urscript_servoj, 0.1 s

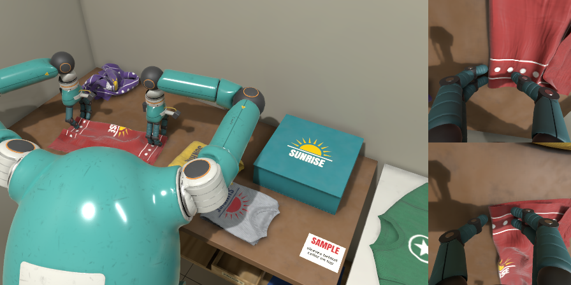R joints 118 45 -69 107 94 -95 -83, 455 -17 18, -1 0 -100, -99 16 1, 40, tips 0 -30 145, 12 27 147, -12 28 147. L joints 100 85 -58 111 -83 93 -137, 495 287 17, 0 -1 -100, -99 13 -1, 40, tips 0 29 146, 12 -28 147, -12 -28 147. Torso joints 307. Base. Camera -488 -357 897, 73 12 -68, 16 -99 0
servoj([2.0636, 0.7898, -1.1999, 1.8621, 1.6436, -1.6622, -1.4453]) # right
rq_move(174) # right
set_thumb([0.000, -0.030, 0.145]) # right
set_index([0.012, 0.027, 0.147]) # right
set_middle([-0.012, 0.028, 0.147]) # right
servoj([1.7425, 1.4872, -1.0058, 1.9385, -1.4567, 1.6166, -2.3851]) # left
rq_move(175) # left
set_thumb([0.000, 0.029, 0.146]) # left
set_index([0.012, -0.028, 0.147]) # left
set_middle([-0.012, -0.028, 0.147]) # left
set_torso([0.307])
set_base([0.000, 0.000, 0.0000])

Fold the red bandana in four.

servoj([2.0596, 0.7890, -1.2033, 1.8623, 1.6384, -1.6584, -1.4458]) # right
rq_move(184) # right
set_thumb([0.000, -0.025, 0.145]) # right
set_index([0.012, 0.023, 0.147]) # right
set_middle([-0.012, 0.024, 0.147]) # right
servoj([1.7376, 1.4868, -1.0077, 1.9389, -1.4634, 1.6085, -2.3861]) # left
rq_move(188) # left
set_thumb([0.000, 0.024, 0.146]) # left
set_index([0.012, -0.023, 0.147]) # left
set_middle([-0.012, -0.022, 0.147]) # left
